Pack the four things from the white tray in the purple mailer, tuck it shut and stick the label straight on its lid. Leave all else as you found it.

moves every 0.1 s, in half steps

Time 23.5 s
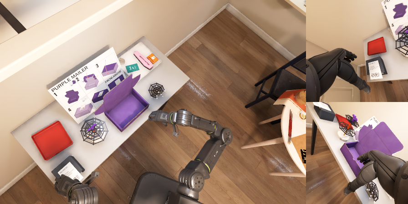C568 R543753314500600500406500535081t513490603i518589604m503590605r489590602l476588586e630743294 L446723240500600500594500465081t513510603i518411604m503410605r489410602l476412586e487678158

R500498498 L502498496
hold
L500494496
R502500496e502494496 L500492498e500494502
Re505490495 L500486498e500488502
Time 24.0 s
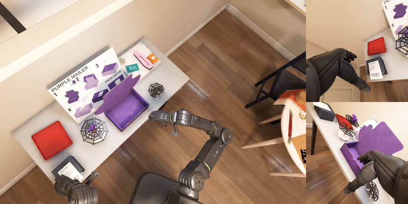C568 R543753314500600500406500535081t513490603i518589604m503590605r489590602l476588586e630743294 L446722240500600500594500465081t513510603i518411604m503410605r489410602l476412586e487678158

Re507486493 L502482498e500482502
Re507482493 L502478496e500480502
Re507480491 L502474496e500476502
Re507478491 L500470496e500472502
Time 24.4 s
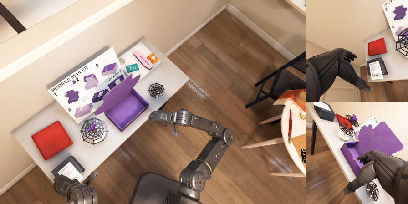C568 R543753314500600500406500535081t513490603i518589604m503590605r489590602l476588586e631740293 L446718240500600500594500465081t513510603i518411604m503410605r489410602l476412586e487674158

Re507474489 L500466496e500468502
Re509472489 L500464498e500464502
Re510470487 L502460498e500460502
Re508468487 L502456498e500458502
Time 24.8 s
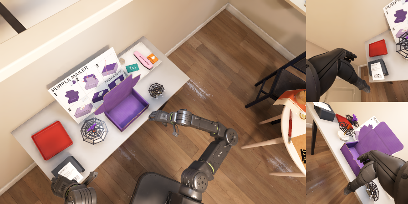C568 R543753314500600500406500535081t513490603i518589604m503590605r489590602l476588586e633735291 L446712240500600500594500465081t513510603i518411604m503410605r489410602l476412586e487668158

R500500498e508464487 L502452496e500454502
Re508462487 L500450496e500452502
Re508458487 L500448496e500450502
Re508458487 L500446496e500450502
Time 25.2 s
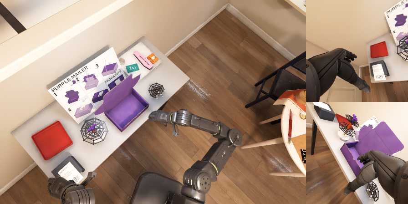C568 R543753314500600500406500535081t513490603i518589604m503590605r489590602l476588586e634729289 L446703240500600500594500465081t513510603i518411604m503410605r489410602l476412586e487660158

Re508460487 L502444496e500450502
Re505460489 L502442496e500448502
Re505458491 L502440498e500446502
Re505454491 L500440498e500446502
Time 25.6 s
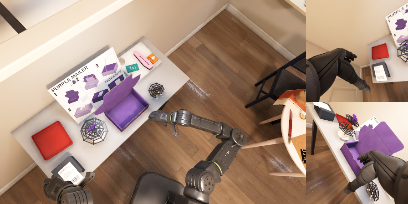C568 R543753314500600500406500535081t513490603i518589604m503590605r489590602l476588586e635722287 L446695240500600500594500465081t513510603i518411604m503410605r489410602l476412586e487651158

Re505454493 L500440498e502446502
Re503454492 L500440496e502446502
Re503454494 L502440496e502446502
Re500454496 L502442496e500448502
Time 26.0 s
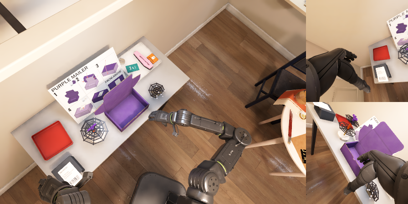C568 R543753314500600500406500535081t513490603i518589604m503590605r489590602l476588586e636714285 L446683240500600500594500465081t513510603i518411604m503410605r489410602l476412586e488641158

Re500454498 L502446496e500448502
Re500454498 L500448496e500448502
Re498454500 L500448496e500448502
Re498454500 L502448496e500448502
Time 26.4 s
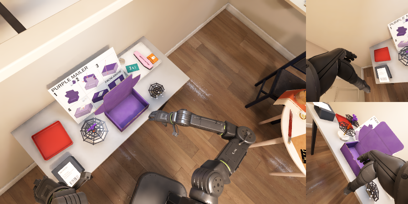C568 R543753314500600500406500535081t513490603i518589604m503590605r489590602l476588586e636706285 L445676240500600500594500465081t513510603i518411604m503410605r489410602l476412586e488632158

R502496496e496456500 L502448496e500448502
Re496456502 L502450496e498448502
Re494456501 L500454496e498450502
Re494460503 L500458498e498452502
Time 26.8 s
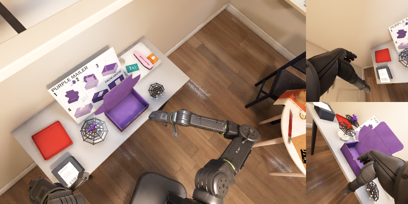C568 R543753314500600500406500535081t513490603i518589604m503590605r489590602l476588586e635699285 L446666240500600500594500465081t513510603i518411604m503410605r489410602l476412586e488623158

Re494466503 L500462498e500458502
Re494472503 L502464496e500464502
Re496478504 L502468496e500470502
Re496482502 L502472496e500476502
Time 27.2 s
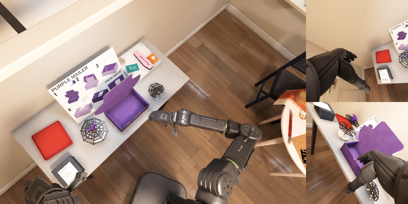C568 R543753314500600500406500535081t513490603i518589604m503590605r489590602l476588586e634693285 L446661240500600500594500465081t513510603i518411604m503410605r489410602l476412586e487617158

Re496484502 L502476496e500480502
R500496498 L502480496e500484502
L502484496e500488502
Le500492502
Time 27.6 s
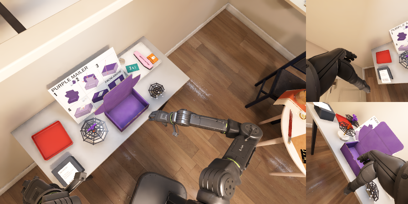C568 R543753314500600500406500535081t513490603i518589604m503590605r489590602l476588586e634691285 L446658240500600500594500465081t513510603i518411604m503410605r489410602l476412586e487613158

L500494496
hold
hold
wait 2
B501496500
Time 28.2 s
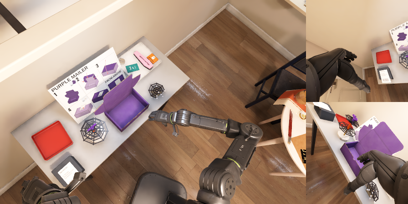C568 R543753314500600500406500535081t513490603i518589604m503590605r489590602l476588586e634691285 L445658240500600500594500465081t513510603i518411604m503410605r489410602l476412586e487613158

B501490501
B502483501
B503476502
B505470502
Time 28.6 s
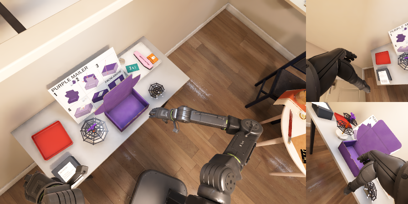C568 R544753320500600500406500534081t513490603i518589604m503590605r489590602l476588586e635690292 L447657245500600500594500466081t513510603i518411604m503410605r489410602l476412586e489613164

B505465502
B506460502
R502498498 B507455503
B507450504
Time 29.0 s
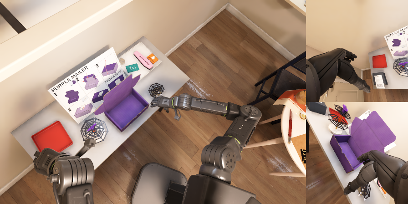C568 R546753337500600500406500534081t513490603i518589604m503590605r489590602l476588586e637690309 L450658262500600500594500466081t513510603i518411604m503410605r489410602l476412586e492613180

B507446504
L504498500 B508444504
B509442504
B509440504
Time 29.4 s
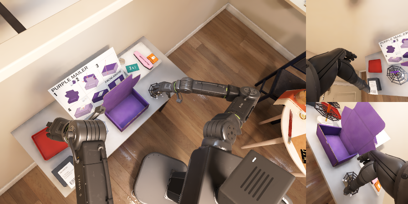C568 R550753360500600500405500532081t513490603i518589604m503590605r489590602l476588586e641690334 L454657284500600500595500468081t513510603i518411604m503410605r489410602l476412586e498613203

B509438504
B509438504
B509439504
B508440504
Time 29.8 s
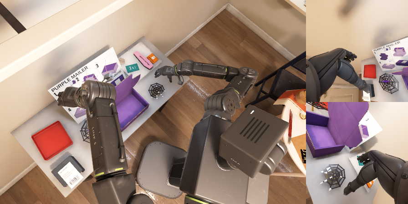C568 R553753386500600500405500531081t513490603i518589604m503590605r489590602l476588586e645690361 L458658309500600500595500469081t513510603i518411604m503410605r489410602l476412586e503613228

B508442504
B508444504
B508448503
B507452503
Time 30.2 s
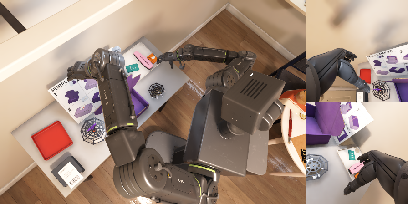C568 R556753410500600500405500530081t513490603i518589604m503590605r489590602l476588586e648691385 L462657331500600500595500470081t513510603i518411604m503410605r489410602l476412586e507613251

B506456503
B506460503
B505466502
B504472502
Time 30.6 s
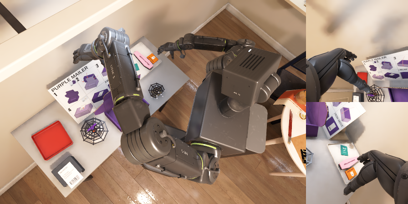C568 R557753427500600500404500529081t513490603i518589604m503590605r489590602l476588586e650691403 L464657348500600500596500471081t513510603i518411604m503410605r489410602l476412586e510613267

B503479502
B502485501
B501491500
hold
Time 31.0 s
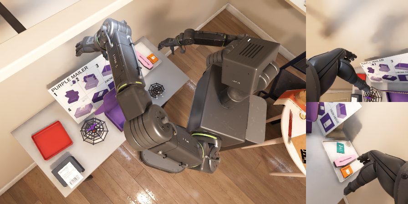C568 R558753433500600500404500529081t513490603i518589604m503590605r489590602l476588586e651691410 L465658354500600500596500471081t513510603i518411604m503410605r489410602l476412586e512613274

hold
hold
hold
hold
